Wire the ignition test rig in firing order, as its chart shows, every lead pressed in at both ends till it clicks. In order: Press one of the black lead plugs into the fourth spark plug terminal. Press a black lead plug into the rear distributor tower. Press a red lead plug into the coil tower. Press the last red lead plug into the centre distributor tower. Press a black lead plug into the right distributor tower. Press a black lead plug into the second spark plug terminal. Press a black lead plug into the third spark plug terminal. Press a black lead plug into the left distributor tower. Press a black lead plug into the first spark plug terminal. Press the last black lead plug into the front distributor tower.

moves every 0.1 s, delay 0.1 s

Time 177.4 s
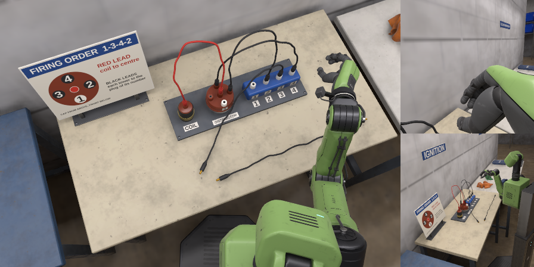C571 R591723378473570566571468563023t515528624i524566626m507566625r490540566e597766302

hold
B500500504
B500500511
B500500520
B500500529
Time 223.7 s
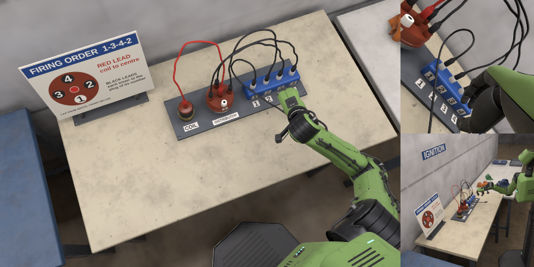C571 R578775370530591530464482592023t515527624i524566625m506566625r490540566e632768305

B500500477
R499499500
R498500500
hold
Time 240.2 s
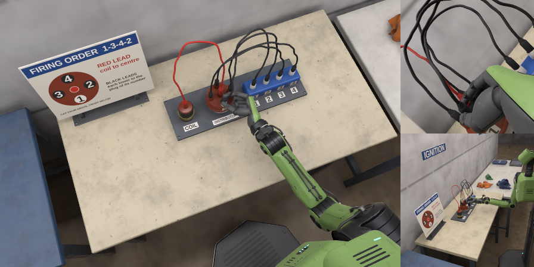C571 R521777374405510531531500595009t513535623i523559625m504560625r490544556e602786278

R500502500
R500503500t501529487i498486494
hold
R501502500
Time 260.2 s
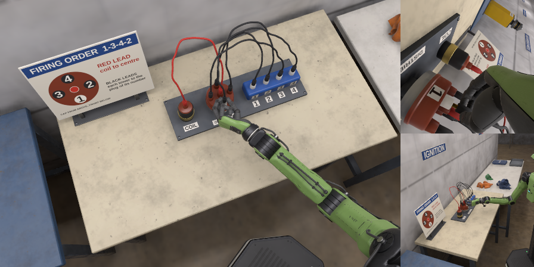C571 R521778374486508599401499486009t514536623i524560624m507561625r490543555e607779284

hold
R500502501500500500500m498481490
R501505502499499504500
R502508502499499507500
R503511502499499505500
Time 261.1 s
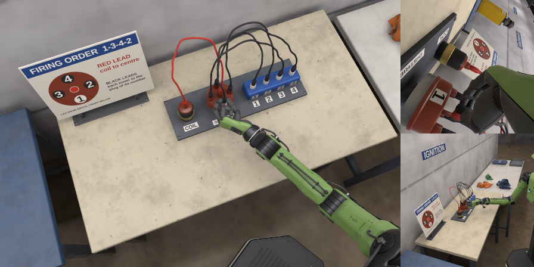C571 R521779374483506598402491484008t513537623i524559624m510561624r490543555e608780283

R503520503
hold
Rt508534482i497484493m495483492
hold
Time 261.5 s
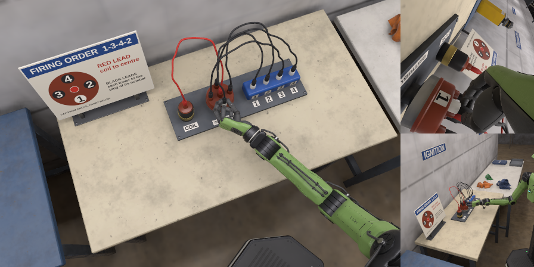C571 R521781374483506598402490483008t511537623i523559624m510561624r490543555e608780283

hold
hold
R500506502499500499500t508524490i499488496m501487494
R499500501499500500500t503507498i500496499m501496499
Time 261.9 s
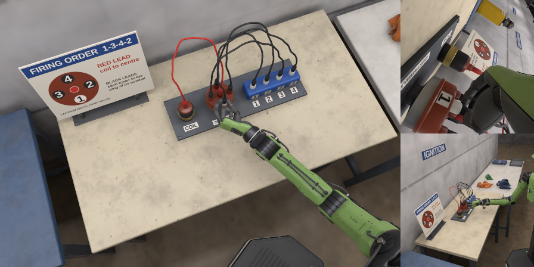C571 R521782374483506598402491483008t508537622i522559624m504561625r490543555e608780283

R499499500t500499500i500501500m500501500
R500499499500500500500t500499500i500502500m499502500
R501497493501499500500t500498499i500504500m499503500
R503495486502498501500t500496500i500505500m500504500r500500501
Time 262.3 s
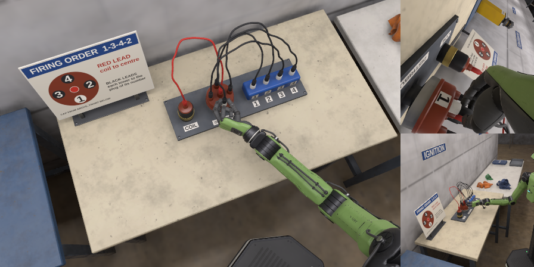C571 R521782374483507598402490483013t509534623i522561625m505563625r490543555e608780283

R505493476502497502500t503485501i501514501m500513500r500498505
R506491469503496503500t504486502i501511501m501510501r500497506
R507487461502495503500t505490501m501506500r500498507
R508483457501496502500i501502500r500499505
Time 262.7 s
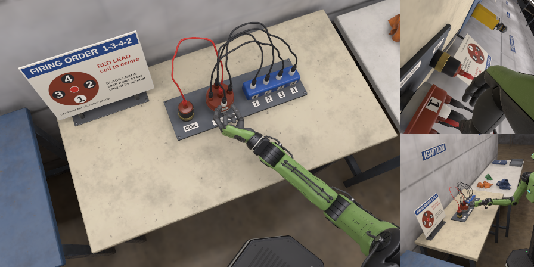C571 R523779365478504598403489479036t511522624i523573625m505574625r490541560e613782278

R508479457499497499500r500500504
R508477462498499497500
R506478471497500496500
R504481480497501496500m501501500
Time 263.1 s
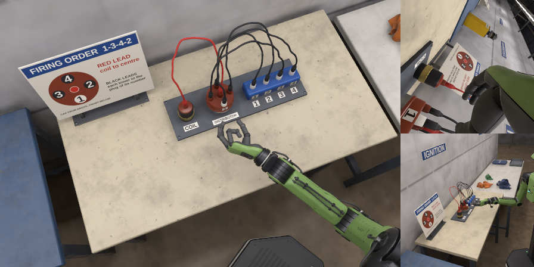C571 R526771348474504597404489475041t514519624i524575625m506575625r490540565e620785268

R501488490498501497500
hold
hold
hold
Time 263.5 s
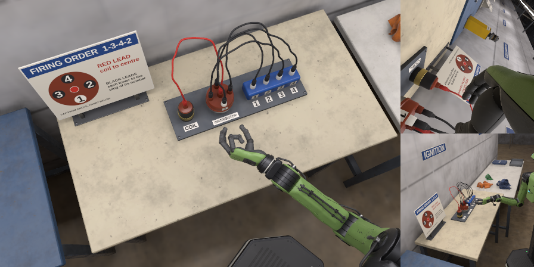C571 R527766343476509597403492476041t514519624i524575625m507575625r490540566e620785266

Rt501500500
hold
hold
hold
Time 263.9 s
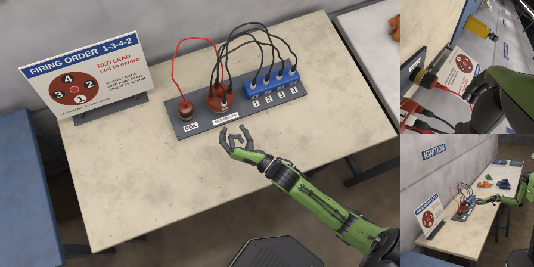C571 R527766343476508597403492476041t515519624i524575625m507575625r490540566e620785266

hold
hold
hold
hold
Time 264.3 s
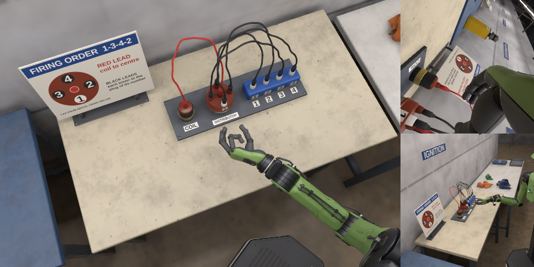C571 R527766343476508597403492476041t515519624i524575625m507575625r490540566e620785266

done
